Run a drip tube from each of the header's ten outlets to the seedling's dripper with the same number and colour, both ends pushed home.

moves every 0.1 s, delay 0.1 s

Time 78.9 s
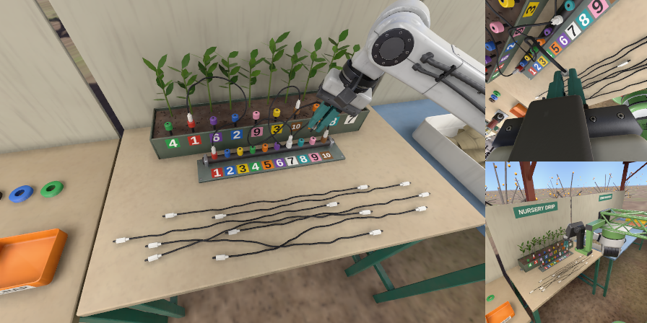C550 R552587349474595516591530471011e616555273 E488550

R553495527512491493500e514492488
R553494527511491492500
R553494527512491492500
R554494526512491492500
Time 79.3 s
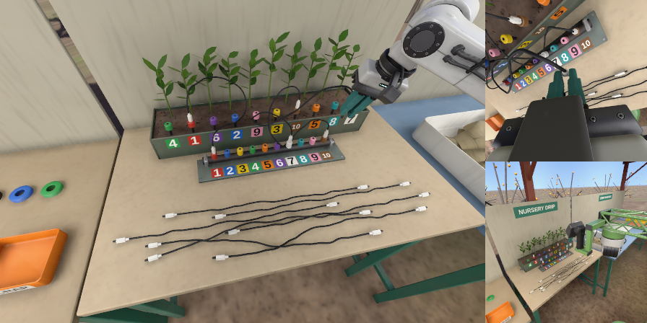C550 R575585361481594529597523488011e621552269 E488550

R553494526512491493500e509494491
R549495528511491493500e506492495
R541499529511491493500e501497500
R527507532511492493500e494504507
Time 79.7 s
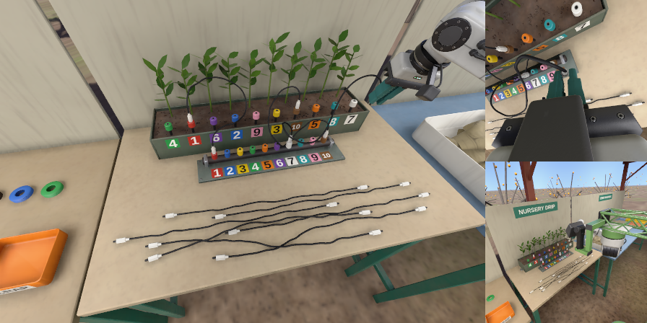C550 R593583371485590540599515502011e623550267 E488550

R511515536510493494500e487507513
R499521538509493494500e482508518
R494524538508494495500e478510520
R492523534507495496500e478509519
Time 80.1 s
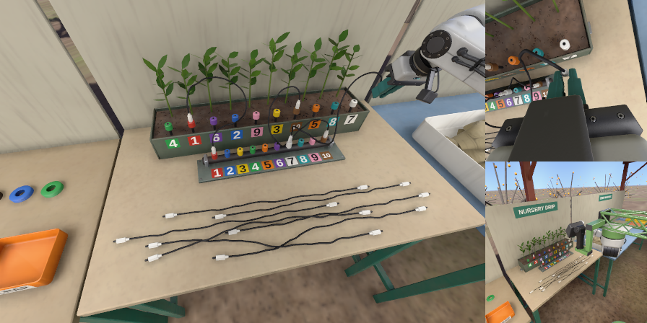C550 R598590386488585551599505515011e617553273 E488550

R492521529506496497500
R493516522504497498500
R495511514
R497506507
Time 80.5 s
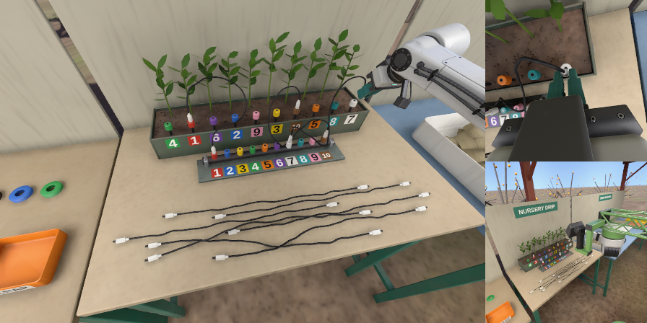C550 R596598398488582556598500520011e609555279 E488550

R498502502501500500500
hold
hold
R500500500
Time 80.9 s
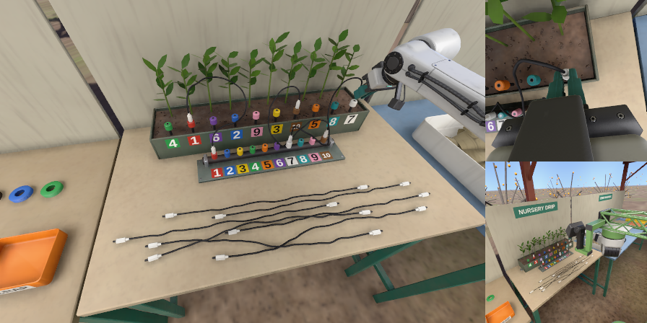C550 R595599398488582556598500520011e609555279 E488550

hold
R500502500501500500500
R500504500502500500500
R500506499
R500507499
